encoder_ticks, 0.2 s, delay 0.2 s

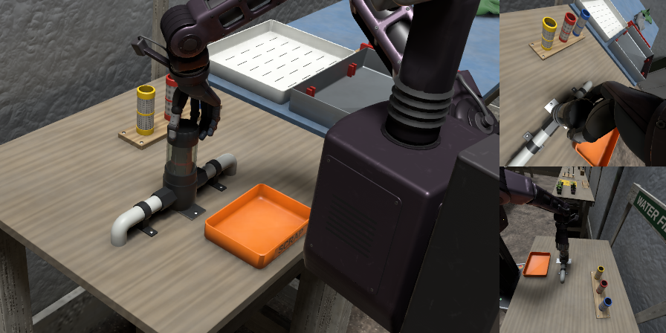R joints 127 8 -134 95 117 -69 139, 486 -24 156, -10 32 -94, 27 -90 -34, 51, tips 12 10 105, 18 74 105, 3 73 105, -10 68 102, -23 70 92. Torso joints 604. Camera -293 624 765, 57 -61 -55, -67 -73 11
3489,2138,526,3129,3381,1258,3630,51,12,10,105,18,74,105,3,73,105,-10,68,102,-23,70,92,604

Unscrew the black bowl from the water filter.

3475,2168,556,3146,3324,1256,3547,35,16,48,93,17,48,101,4,58,102,-10,66,102,-23,68,92,603
